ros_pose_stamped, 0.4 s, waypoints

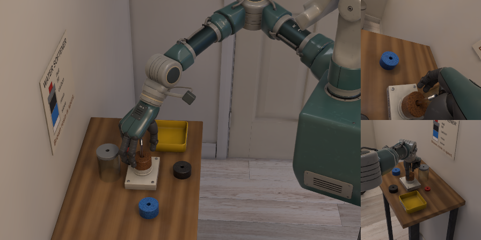R 517 101 74, -1 0 -100, 25 97 -1, 61, tips 15 9 125, 24 85 126, 6 85 125, -10 40 66, -22 39 60. Base. Camera -75 1007 985, 38 -71 -60, -88 -47 0
pose: {position: {x: 0.5168, y: 0.1010, z: 0.0739}, orientation: {x: -0.124, y: -0.992, z: 0.002, w: 0.005}}
gripper: {position: 0.0612}
thumb: {thumb_x: 0.0148, thumb_y: 0.0086, thumb_z: 0.1245}
index: {index_x: 0.0235, index_y: 0.0849, index_z: 0.1256}
middle: {middle_x: 0.0062, middle_y: 0.0846, middle_z: 0.1254}
ring: {ring_x: -0.0099, ring_y: 0.0399, ring_z: 0.0659}
little: {little_x: -0.0216, little_y: 0.0387, little_z: 0.0598}
base: {forward: 0.0000, left: 0.0000, turn_left: 0.000}

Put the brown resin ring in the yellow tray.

pose: {position: {x: 0.5169, y: 0.1008, z: 0.0608}, orientation: {x: -0.124, y: -0.992, z: 0.002, w: 0.004}}
thumb: {thumb_x: 0.0149, thumb_y: 0.0084, thumb_z: 0.1245}
index: {index_x: 0.0235, index_y: 0.0851, index_z: 0.1257}
middle: {middle_x: 0.0062, middle_y: 0.0848, middle_z: 0.1254}
ring: {ring_x: -0.0099, ring_y: 0.0398, ring_z: 0.0659}
little: {little_x: -0.0214, little_y: 0.0388, little_z: 0.0599}
